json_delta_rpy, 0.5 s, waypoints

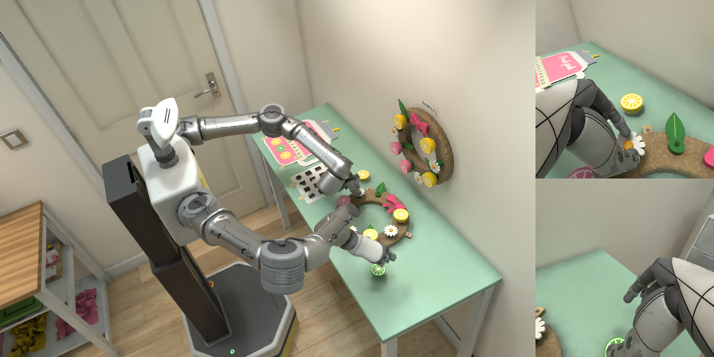R 557 -449 120, 37 21 -90, 49 -87 0, 41, tips 12 11 134, 17 90 135, 7 47 80, -11 43 71. L 663 -124 69, 44 -16 -88, -32 -95 1, 9, tips 15 -31 133, 17 -65 134, 7 -47 78, -11 -44 70. Base. Camera 155 -1113 1301, 13 71 -70, 90 -37 -21

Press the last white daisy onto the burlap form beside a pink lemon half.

{"right": {"position": {"x": -0.3, "y": 0.1, "z": 0.2}, "thumb": {"thumb_x": 0.0, "thumb_y": -0.1, "thumb_z": 0.0}, "index": {"index_x": 0.0, "index_y": -0.2, "index_z": 0.0}, "middle": {"middle_x": 0.0, "middle_y": 0.5, "middle_z": -0.3}, "ring": {"ring_x": -0.1, "ring_y": 0.7, "ring_z": -0.4}}, "left": {"position": {"x": -0.5, "y": -0.5, "z": -9.9}, "grip": 0.16, "thumb": {"thumb_x": -0.8, "thumb_y": 2.9, "thumb_z": 0.8}, "index": {"index_x": -1.5, "index_y": -10.0, "index_z": 1.9}, "middle": {"middle_x": -0.5, "middle_y": 0.0, "middle_z": 1.9}, "ring": {"ring_x": 0.0, "ring_y": 0.4, "ring_z": 1.4}}, "base": {"forward": 0.1, "left": 0.2, "turn_left": 0.0}}
